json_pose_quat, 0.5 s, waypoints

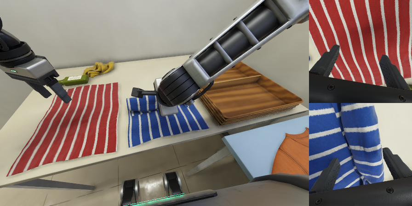R 389 -72 83, 57 6 -82, 82 8 57, 79. L 402 270 152, 0 0 -100, 42 91 0, 75. Base. Head -9 49. Camera 117 -12 389, 65 -10 -75, -15 -99 0
{"right": {"position": [0.389, -0.072, 0.083], "rotation": [0.200, 0.642, 0.706, 0.222], "gripper": 0.079}, "left": {"position": [0.402, 0.270, 0.152], "rotation": [0.002, 0.213, 0.977, 0.000], "gripper": 0.075}, "base": [0.000, 0.000, 0.000], "head": [-0.151, 0.849]}

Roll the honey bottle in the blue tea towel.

{"right": {"position": [0.393, -0.073, 0.081], "rotation": [0.184, 0.647, 0.711, 0.204]}, "left": {"position": [0.402, 0.270, 0.151], "rotation": [0.002, 0.208, 0.978, 0.002], "gripper": 0.074}}
